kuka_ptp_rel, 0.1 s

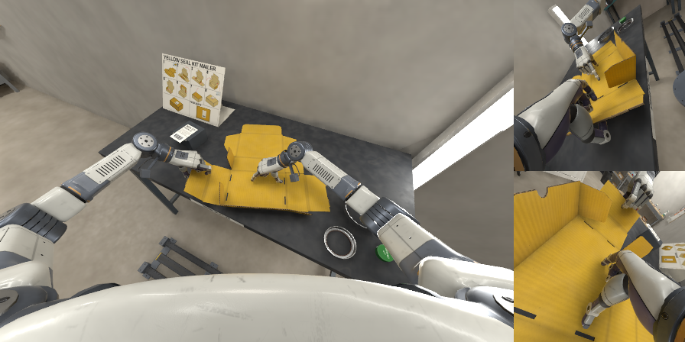R joints 40 23 -52 78 75 -64 -55, 536 -37 10, 2 6 -100, 7 100 6, 81, tips 14 -22 116, 15 103 124, 6 44 75, -10 40 67, -21 39 59. L joints 42 52 -53 84 110 -65 -77, 516 229 75, 2 -20 -98, -6 98 -21, 27, tips 16 -18 106, 16 -77 108, 6 -44 74, -10 -40 66, -22 -39 60. Torso joints 805. Base. Head 0 54. Camera 118 -1 647, 59 0 -80, 0 -100 0

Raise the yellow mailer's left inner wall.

R: PTP_REL {A1 0.00, A2 0.01, A3 0.04, A4 -0.11, A5 0.09, A6 -0.01, A7 -0.14}
R: GRIP(65.6)
L: PTP_REL {A1 1.37, A2 -0.63, A3 -0.25, A4 2.63, A5 -1.48, A6 0.34, A7 4.13}
L: GRIP(25.7)
